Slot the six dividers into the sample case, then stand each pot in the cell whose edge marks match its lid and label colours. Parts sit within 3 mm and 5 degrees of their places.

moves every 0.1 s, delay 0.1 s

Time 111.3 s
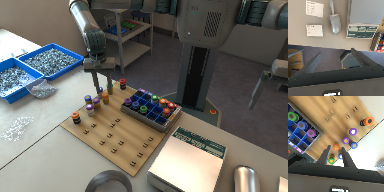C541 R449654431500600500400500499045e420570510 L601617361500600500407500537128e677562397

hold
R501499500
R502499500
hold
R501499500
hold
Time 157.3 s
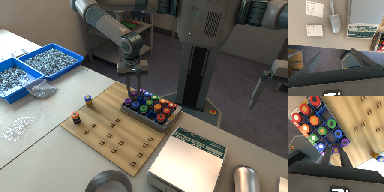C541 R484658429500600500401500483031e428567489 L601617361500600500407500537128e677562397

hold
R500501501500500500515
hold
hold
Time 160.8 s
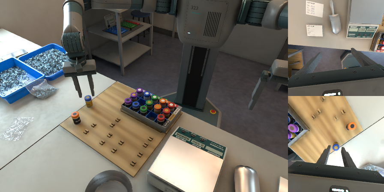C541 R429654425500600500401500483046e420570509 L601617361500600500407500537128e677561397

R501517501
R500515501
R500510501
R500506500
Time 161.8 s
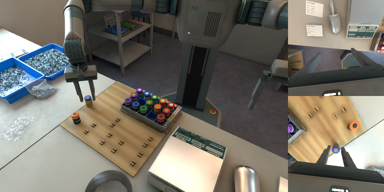C541 R429661425500600500401500483046e420573508 L601617361500600500407500537128e677561397

R501499501500501500460
R500499501500500500470
hold
R500491501
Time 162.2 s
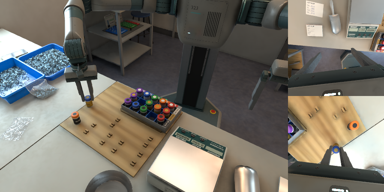C541 R429661425500600500401500483030e420573508 L601617361500600500407500537128e677561397

R501478501
R505462500
R512450500e503478500
R527452499
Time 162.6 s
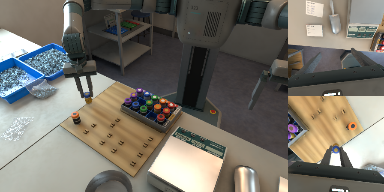C541 R430653425500600500401500483030e420571509 L601617361500600500407500537128e677561397

R547463499
R562476498
R571485497
R574489497e513486470
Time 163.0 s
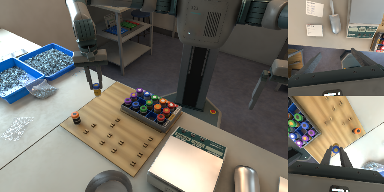C541 R446641424499600500401499483030e421564507 L601617361500600500407500537128e677562397

R575490498e515485468
R575490498e518483465
R575490498
R571495498
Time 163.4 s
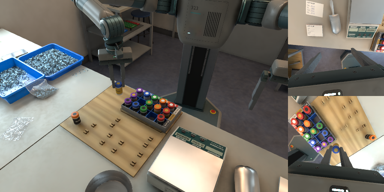C541 R471638423499600500401499483030e426558497 L601617361500600500407500537128e677561397

R564505498
R549519499
R529531500
R512534501
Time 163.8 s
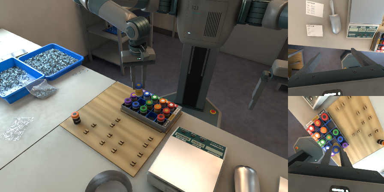C541 R492641422499600500401499483030e433556483 L601617361500600500407500537128e677561397

R503528501
R500517502e501508496
hold
R500501501
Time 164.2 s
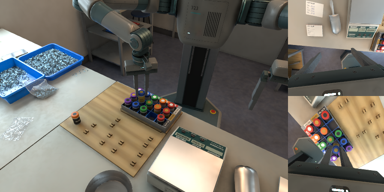C541 R493650422500600500401500483030e434561480 L601617361500600500407500537128e677561397

hold
hold
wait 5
R499510501
R499520502
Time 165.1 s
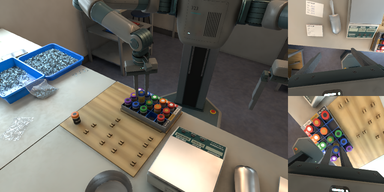C541 R493650422500600500401500483030e434561480 L601617361500600500407500537128e677562397

R499525502
R500522501
R500514501
R500508501
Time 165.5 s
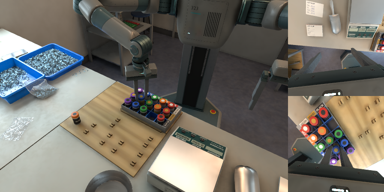C541 R493657422500600500401500483030e434565479 L601617361500600500407500537128e677562397

hold
R500501501499500500516
hold
hold
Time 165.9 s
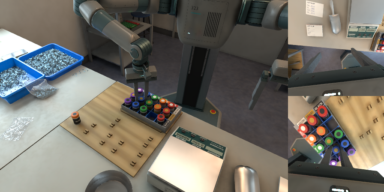C541 R493660422500600500401500483042e434567478 L601617361500600500407500537128e677562397

hold
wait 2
R500485501
R497471500
R485459496
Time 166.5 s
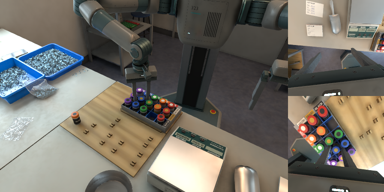C541 R493659422500600500401500483046e434566479 L601617361500600500407500537128e677562397

R470458492e494479517
R453467485
R440479481
R432491479
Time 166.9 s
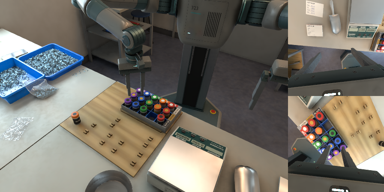C541 R484646419500600499401500483046e432560484 L601617361500600500407500537128e677561397

R429498478
R429504478
R429507478
R430509478
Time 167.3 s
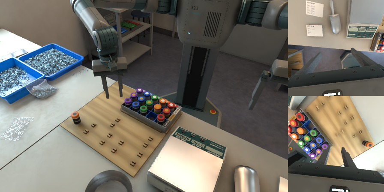C541 R461644412501600500401501483046e428563490 L601617361500600500407500537128e677562397

R430510478e503512489
R432512479
R435513480
R447514483
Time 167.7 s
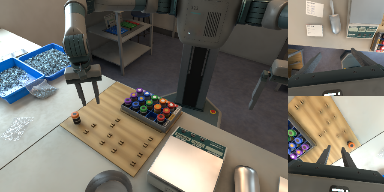C541 R437647404501600500401501483046e428567488 L601617361500600500407500537128e677562397

R461513488
R479511493
R491509497
hold
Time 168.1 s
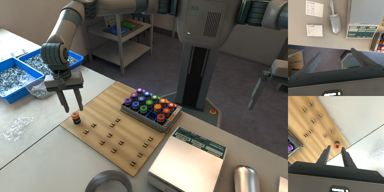C541 R421652399501600500401501483046e430572484 L601617361500600500407500537128e678561397

hold
hold
hold
R500507500
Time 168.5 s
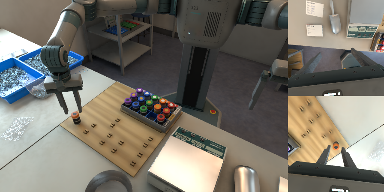C541 R421654399500600500401500483046e430572483 L601617361500600500407500537128e678561397

R500515500
R501518500
R501515500
R501510500
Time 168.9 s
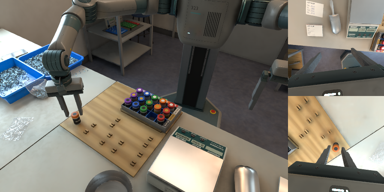C541 R421658398500600500401500483046e430574483 L601617361500600500407500537128e678562397

R500505501
R500502501
hold
hold
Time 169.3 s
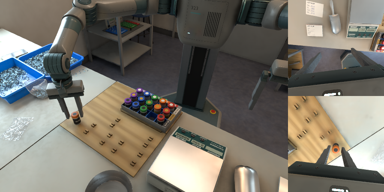C541 R421661398500600500401500483046e430576482 L601617361500600500407500537128e678561397

hold
R501499501500500500460
R501499501500500500460
R501499501500500500461
hold
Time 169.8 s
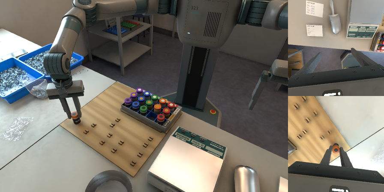C541 R421661398500600500401500483031e430576482 L601617361500600500407500537128e678561397

R501497501
R501486501
R501472501
R505456501
R514448502e503473499
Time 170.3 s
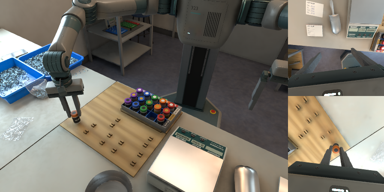C541 R421657398500600500401500483031e430574483 L601617361500600500407500537128e678562397

R532452502
R550463502
R563476502501500500500
R569484503
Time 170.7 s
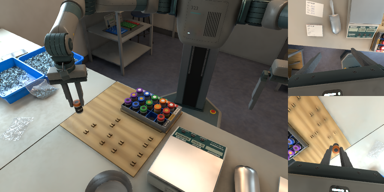C541 R430642398500600499401500483031e431565484 L601617361500600500407500537128e678561397

R572489503
R573492503e513488484
R573492503
R573493503
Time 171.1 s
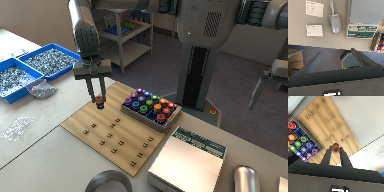C541 R454637399499600500401499483031e433560482 L601617361500600500407500537128e677561397

R573493503
R573493503
R572495503
R571500503e527492471
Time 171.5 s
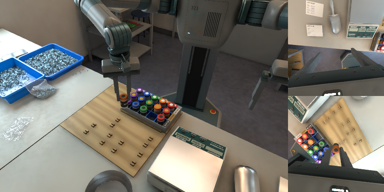C541 R479635399499600500401499483031e439556474 L601617361500600500407500537128e677561397

R563511503
R552522503
R533533503
R515537502
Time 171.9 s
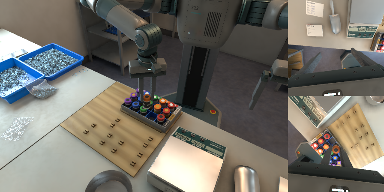C541 R501638400499600500401499483031e448555465 L601617361500600500407500537128e677561397

R504531502
R500521501
R500510501
hold
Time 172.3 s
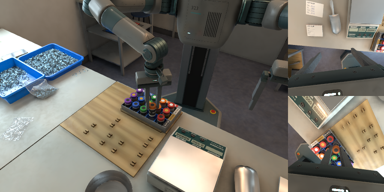C541 R505649400500600500401500483031e449561461 L601617361500600500407500537128e677561397

hold
hold
R499509501
R500519501
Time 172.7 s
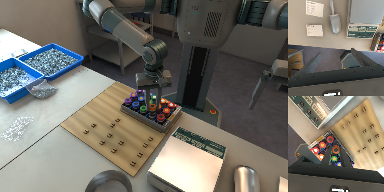C541 R505651400500600500401500483031e449562461 L601617361500600500407500537128e678561397

R500524501
R500522501
R499514501
R500508501
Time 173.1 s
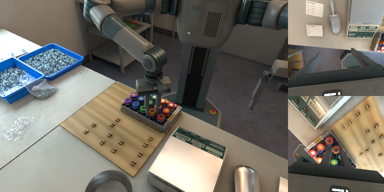C541 R505658400500600500401500483031e450566460 L601617361500600500407500537128e678561397

R500503501
R500501501499500500515
hold
hold
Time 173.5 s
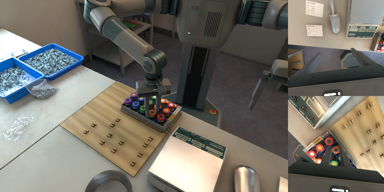C541 R505660400500600500401500483031e450567460 L601617361500600500407500537128e678561397

R500500501500500500500
hold
R500499501
hold
hold
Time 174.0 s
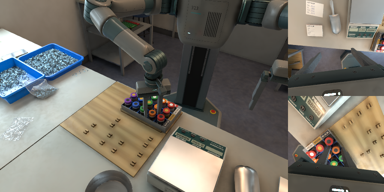C541 R505660400500600500401500483046e450567460 L601617361500600500407500537128e678561397

R500483501e501490501
R500467502500500500540e501479504
R499449503500500500540
R499439506500500500540
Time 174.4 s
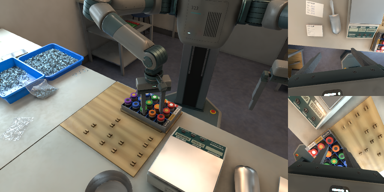C541 R505654400500600500401500483078e450564460 L601617361500600500407500537128e677561397

R498434511500500500540
R497435516500500500525
R497444520
R497455519
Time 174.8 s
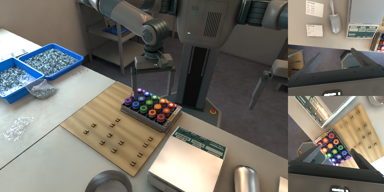C541 R504632403500600499401500483128e448552466 L601617361500600500407500537128e678562397

R497470515
R498481510
R499490506
hold
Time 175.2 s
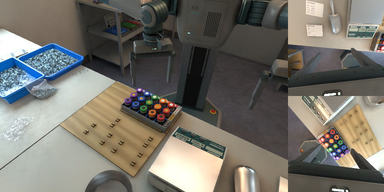C541 R504622408500600499401500483128e446546471 L601617361500600500407500537128e677562397

hold
hold
hold
hold
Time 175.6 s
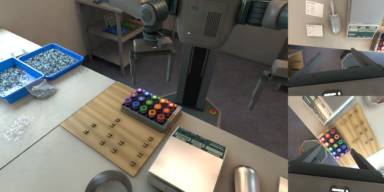C541 R504621408500600500401500483128e446546471 L601617361500600500407500537128e677562397

hold
hold
hold
hold
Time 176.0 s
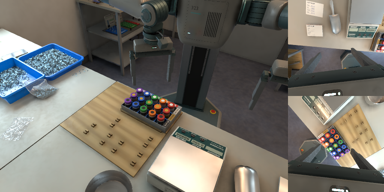C541 R504621408500600500401500483128e446546471 L601617361500600500407500537128e677562397

done
